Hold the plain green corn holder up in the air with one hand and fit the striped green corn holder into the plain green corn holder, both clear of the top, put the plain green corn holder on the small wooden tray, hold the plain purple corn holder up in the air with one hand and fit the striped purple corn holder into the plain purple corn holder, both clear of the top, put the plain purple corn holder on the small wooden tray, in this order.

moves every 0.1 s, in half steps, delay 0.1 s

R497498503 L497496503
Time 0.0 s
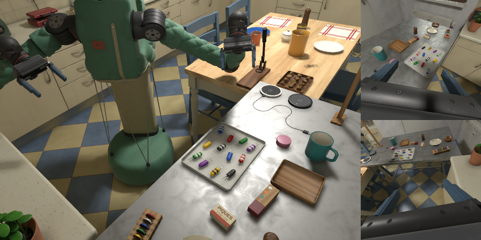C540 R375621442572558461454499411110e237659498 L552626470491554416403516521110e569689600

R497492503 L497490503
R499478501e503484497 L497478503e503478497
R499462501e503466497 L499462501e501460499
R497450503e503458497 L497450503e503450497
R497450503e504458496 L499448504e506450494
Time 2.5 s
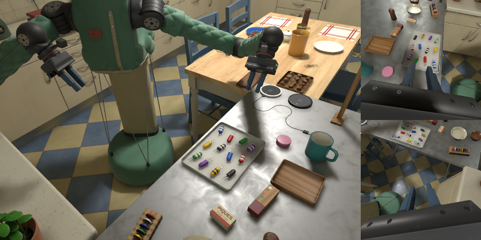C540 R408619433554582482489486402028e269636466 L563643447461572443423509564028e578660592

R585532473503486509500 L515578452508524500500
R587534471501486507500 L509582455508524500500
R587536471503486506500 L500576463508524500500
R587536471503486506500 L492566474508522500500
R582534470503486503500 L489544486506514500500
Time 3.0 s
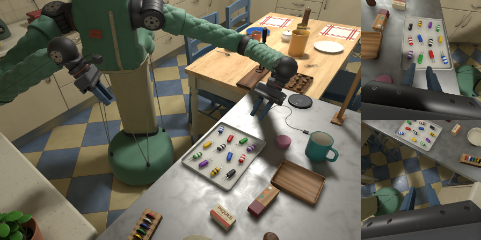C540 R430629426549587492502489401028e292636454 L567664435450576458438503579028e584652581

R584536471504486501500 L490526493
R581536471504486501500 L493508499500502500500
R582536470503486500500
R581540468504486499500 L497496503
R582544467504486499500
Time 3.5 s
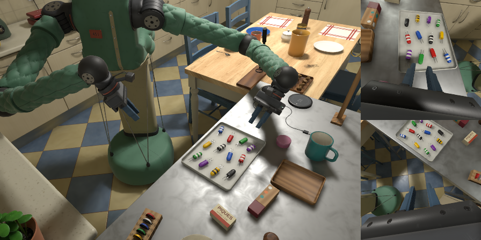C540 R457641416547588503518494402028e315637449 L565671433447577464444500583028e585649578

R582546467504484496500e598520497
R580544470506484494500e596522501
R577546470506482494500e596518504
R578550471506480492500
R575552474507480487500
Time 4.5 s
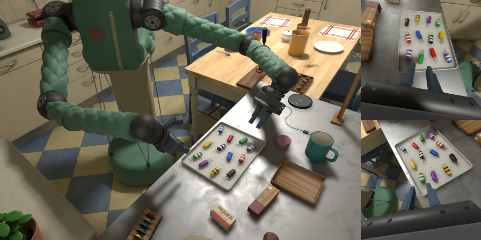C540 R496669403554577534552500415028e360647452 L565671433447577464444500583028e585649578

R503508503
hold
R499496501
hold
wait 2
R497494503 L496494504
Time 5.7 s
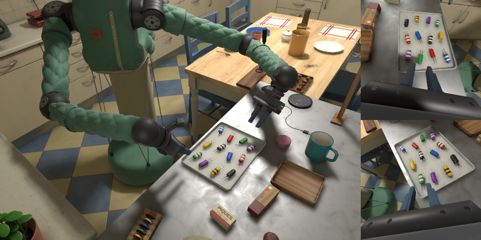C540 R497671403555577534553500415028e361649453 L565671433447577464444500583028e585649578

R510508510500498500500 L487508496
R520520517 L476520487500498500500
R531536523501498501500 L466538480
R539546526 L461548477
R535546524 L466546480
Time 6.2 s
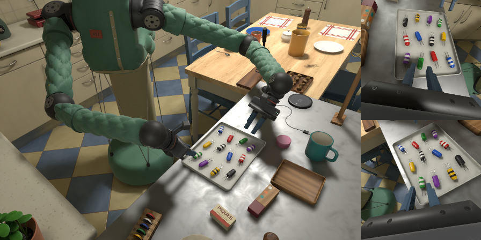C540 R503677406554577535554501416028e365650454 L559678429447577464443500582028e585649576

R524538519 L475538486
R514524511 L482524493
R504512507 L487512498
R500504506 L493504501
hold
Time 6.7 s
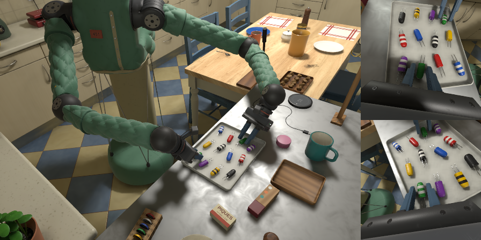C540 R508686410554577535554501416028e370654457 L554686426447577464443500582028e584651573

R499498501 L500498503
R499498501500500500472 L500498503500500500472
hold
hold
hold
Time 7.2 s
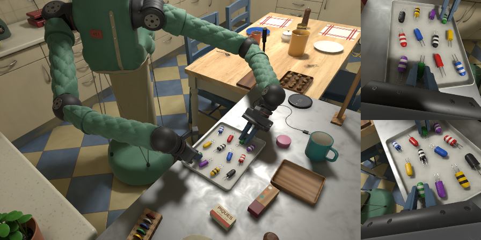C540 R508687410554577535554501416017e371654457 L554687425447577464443500582017e584651572

R497494503 L497492503
R497482503 L497482503
R499468501 L496470501
R503452503500500497500e523486500 L489446500500500503500
R504444504503506497500 L482426498499502504500
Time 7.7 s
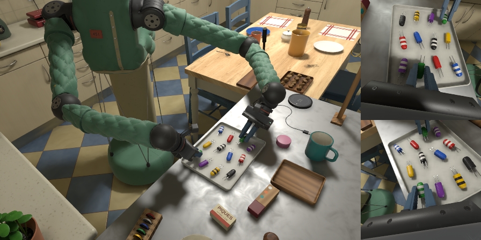C540 R508683410554577535554501416017e370653456 L554684425447577464443500582017e585650572

R501462504521532510500 L475424497500502506500
R499486501541558524500 L475436497504498507500
R499496501552570530500 L483460497522472517500
R500496503552572530500 L493486501542444529500
R500496503551572532500 L499496504552432533500
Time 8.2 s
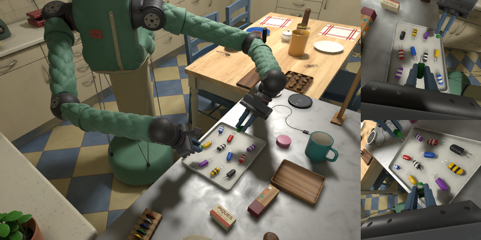C540 R509676410556575535518530406017e370651456 L549668424444575465437489577017e587643569

R497496503551570532500e521502507 L499496504552432533500
R497496503552570530500 L499496504553430532500
R497498503553572532500 L496496504555430533500
R497496500553572532500 L497496503553430532500
R499496501553574532500 L499496504555428533500
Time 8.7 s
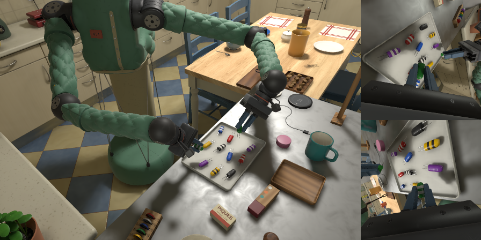C540 R509676410556576534441565452017e370652456 L549668424443574465421438498017e590635570

R497496503552570530500 L497496506552430533500
R497496503553570532500 L499494504552430533500
R497496503553572532500 L499496504555430533500
R499496501552572533500e524500507 L497496506555430533500
R499496501552572533500 L496496504555430533500
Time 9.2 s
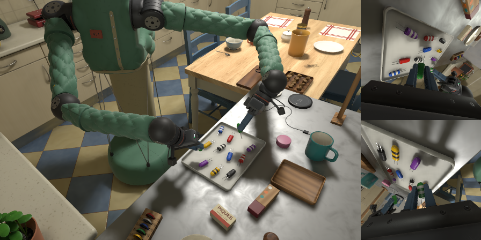C540 R509676410556576534417550526017e370652456 L549668424443574464463438430017e592626570

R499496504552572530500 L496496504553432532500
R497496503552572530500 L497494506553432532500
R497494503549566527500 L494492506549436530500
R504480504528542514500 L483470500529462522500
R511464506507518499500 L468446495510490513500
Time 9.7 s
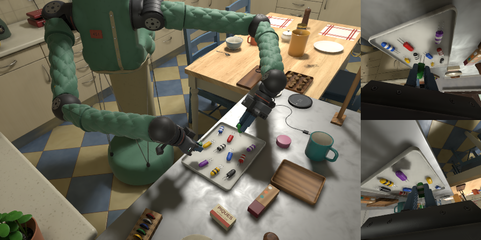C540 R509676410556576533451498587017e370653457 L549668424443575465534482408017e593620570

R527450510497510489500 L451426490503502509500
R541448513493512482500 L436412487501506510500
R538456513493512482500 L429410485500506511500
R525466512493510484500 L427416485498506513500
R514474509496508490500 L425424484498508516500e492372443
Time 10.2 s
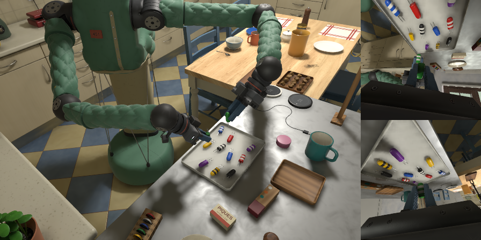C540 R517665412567570525464502593017e371654457 L536649419437570467537491408017e594605562

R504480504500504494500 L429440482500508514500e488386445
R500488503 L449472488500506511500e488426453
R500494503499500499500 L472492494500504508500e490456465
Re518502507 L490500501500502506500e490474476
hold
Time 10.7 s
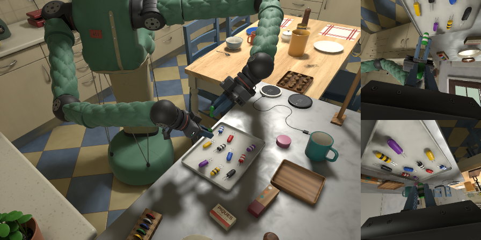C540 R520662413571567521467505594017e370655458 L520637414427562471533494406017e592585552

hold
L497494506
R496496501
hold
R500490503499502507500 L500496506503498494500
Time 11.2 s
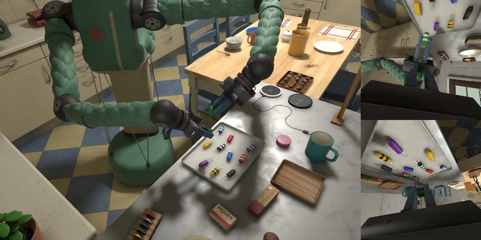C540 R520662413571567521467506594017e371656458 L520637414427562471533495406017e592584552

R507478504494502517500 L501496504504498484500
R508468506494502517500 L500494506504498482500
R501468507
R496474504499500501500 L499496504
R496478501 L499496504
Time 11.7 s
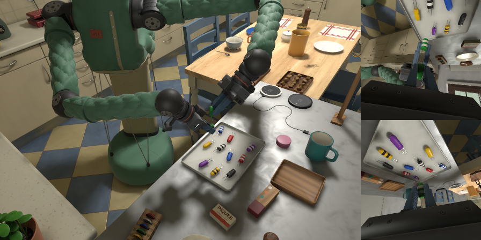C540 R521656413565574518468505595017e373648455 L520637414433569472534494406017e591580551

R497486503
R497490503
hold
hold
hold
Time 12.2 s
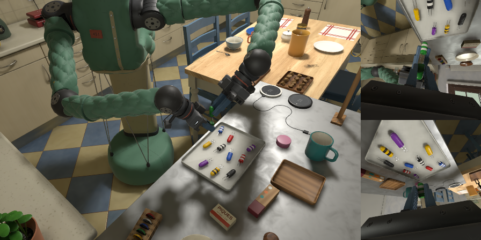C540 R521654413565574518468505595017e373646455 L520637414433569472534494406017e591580551

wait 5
L499496507
hold
hold
hold
R499492504
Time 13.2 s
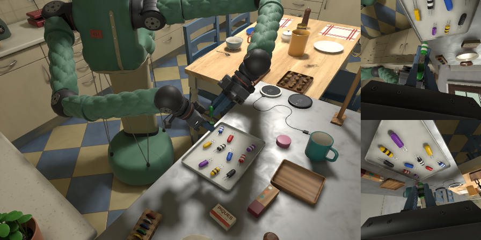C540 R521654413565574518468505595017e373646455 L520637414433569472534494406017e592580551

R500488506
R500488506500498500500
R499490504
R497490503
R496488501
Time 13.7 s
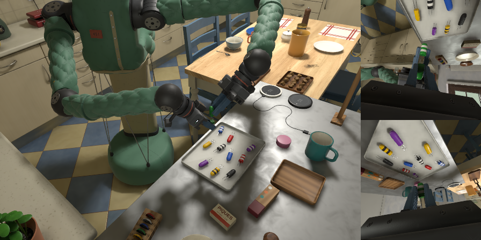C540 R521652414564574518467505594017e374645454 L520637414433569472534494406017e591580551

R496482501
R497478503
R497474503
R497472503
R496470504
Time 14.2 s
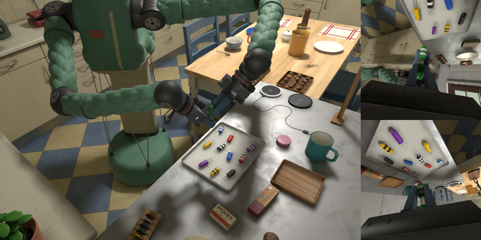C540 R521649414564574518467505594017e374643454 L520637414433569472534494406017e592580551

R496474504
R497474506
R496476504
R496482504
R497488503
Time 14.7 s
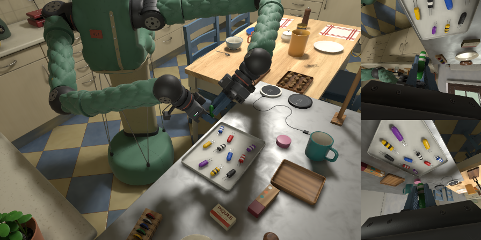C540 R520645414564575518468505594017e374641453 L521637414433568472534494406017e592581551

R497494503
R497498503
R497502503
R497502503 L497500506
hold
hold
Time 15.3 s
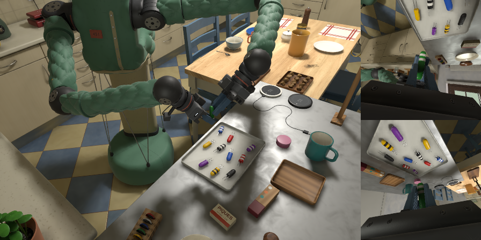C540 R520646414565574518467505594017e373642453 L521637414433569472534494406017e592580551

hold
hold
L497496506500502500500
R500498503
hold
hold
R499498504500500500511 L497494506
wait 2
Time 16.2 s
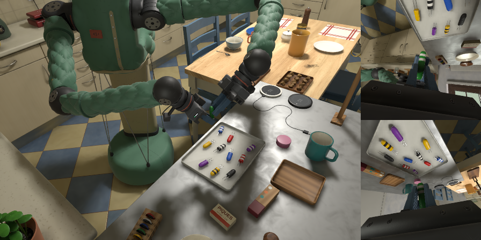C540 R520646414565574518468505594017e373642453 L520638414433569472533494406017e591580551

hold
R497494503
R489486500
R477476494
R456464484493502501500
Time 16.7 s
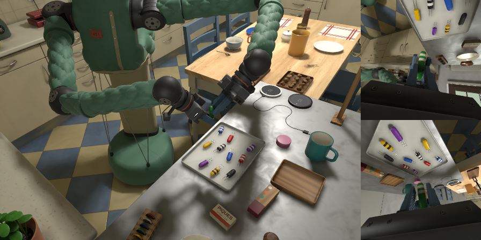C540 R520645414565574518467505594028e373642453 L520637414433569472533495406017e591580551

R444458474486502503500
R444468468482502504500e472482488 L499496504497500497500
R454482470476498504500 L500496503493500493500
R473492481463472500500 L504498501485502487500
R492494497448442495500 L508498500478502483500
